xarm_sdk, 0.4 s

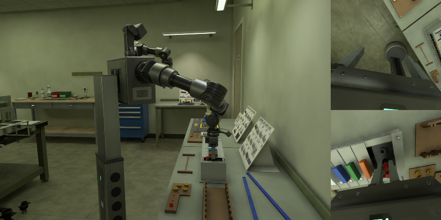R 351 -425 134, 0 -1 -100, -62 -78 1, 15. L 517 365 478, 0 0 -100, 0 -100 0, 110. Base. Camera -548 -1492 605, 48 86 -15, 87 -49 -2
right.set_servo_cartesian([350.6, -425.1, 133.5, 179.6, -0.4, -38.5])
right.set_gripper_position(119)
left.set_servo_cartesian([517.1, 364.6, 477.9, 179.8, -0.1, 0.1])
left.set_gripper_position(850)
base.move(0.0, 0.0, 0.0)

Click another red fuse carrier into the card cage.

right.set_servo_cartesian([351.1, -425.6, 119.1, 180.0, 0.1, -38.5])
right.set_gripper_position(0)
left.set_servo_cartesian([520.3, 361.3, 477.8, 180.0, 0.0, 0.1])
base.move(0.1, -0.1, 0.0)
